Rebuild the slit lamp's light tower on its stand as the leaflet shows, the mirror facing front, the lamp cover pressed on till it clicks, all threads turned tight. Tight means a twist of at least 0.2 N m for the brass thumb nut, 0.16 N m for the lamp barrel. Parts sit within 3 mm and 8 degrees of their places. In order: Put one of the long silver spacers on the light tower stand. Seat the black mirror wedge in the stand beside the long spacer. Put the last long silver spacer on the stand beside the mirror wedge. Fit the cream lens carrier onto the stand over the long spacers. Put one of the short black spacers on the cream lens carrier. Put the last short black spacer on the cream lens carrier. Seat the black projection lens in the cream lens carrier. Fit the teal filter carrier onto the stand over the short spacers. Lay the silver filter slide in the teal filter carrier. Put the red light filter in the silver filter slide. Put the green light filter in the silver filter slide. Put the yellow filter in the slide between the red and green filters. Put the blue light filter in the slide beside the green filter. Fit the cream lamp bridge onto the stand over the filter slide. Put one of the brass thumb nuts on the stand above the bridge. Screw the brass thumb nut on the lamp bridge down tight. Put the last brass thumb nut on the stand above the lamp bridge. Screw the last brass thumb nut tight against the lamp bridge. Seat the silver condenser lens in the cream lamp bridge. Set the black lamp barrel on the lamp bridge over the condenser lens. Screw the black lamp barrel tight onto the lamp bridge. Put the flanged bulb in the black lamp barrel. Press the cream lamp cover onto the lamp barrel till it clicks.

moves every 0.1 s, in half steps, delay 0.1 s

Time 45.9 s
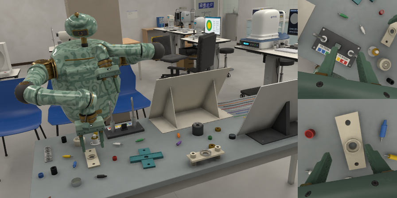C520 R432639488500600500406500467066e365579513 L454598546525591466419500441038e507558591

hold
R492516497
R486536493
R486546493500502500500
R490544495
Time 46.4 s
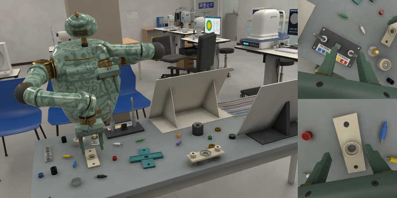C520 R431642487500600500406500467066e364581513 L454598546525591466419500441038e507558591

R496532500
R498518500
R500508502
hold
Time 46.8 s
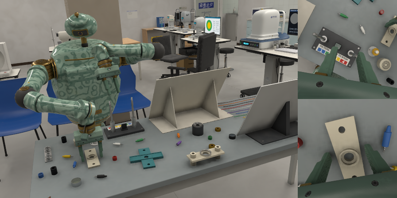C520 R430650487500600500405500468066e364585513 L454598546525591466419500441038e507558591

hold
R500498500500500500460
R500498500500500500460
R500498500500500500460
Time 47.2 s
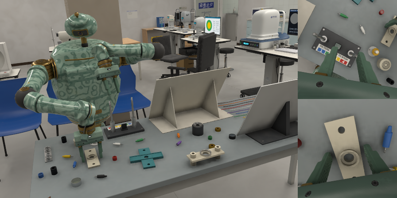C520 R430650487500600500405500468048e364585513 L454598546525591466419500441038e507558591

R500498502498500500490
R500498502498500500490
R500500500500500500490
R500500500
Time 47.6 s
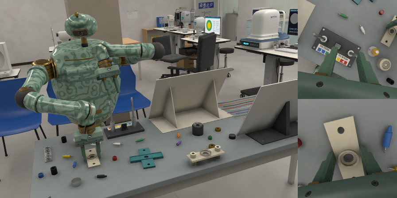C520 R430650487500600500405500467048e364585513 L454598546525591466419500441038e507558591

hold
hold
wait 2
R500482502 L511500513502500502500
R502462506500496500500 L528502526506500504500
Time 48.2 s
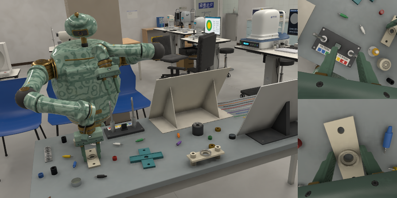C520 R430650487500600500405500468048e364585513 L454598546525591466419500441038e507558591

R511438519500484500500 L553504546510500507500
R523426538500470500500 L574506561515500509500
R540424561500452502500 L589508571517500513500e580530588
R551428578500436502500 L597508571519500513500e577536598
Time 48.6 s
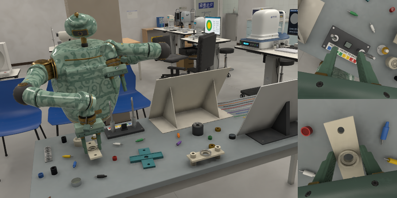C520 R432639490501600500410500457048e364579513 L463599554521594472419500442038e517559600

R558434588500426502500 L601510567519500513500
R560436590500424500500 L601508567521500514500
R558438590500424500500 L597508573519500511500
R558438590500424500500 L593506579519500511500
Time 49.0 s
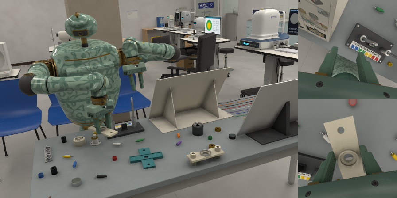C520 R444625507500600499441500419048e373569514 L484601568510598484419499442038e531567622

R560438590500424502500 L582506584517500511500
R560438590500424502500 L568506585517500509500
R558438588500426500500 L549504570514500507500
R552444580500432500500 L529502546508500505500
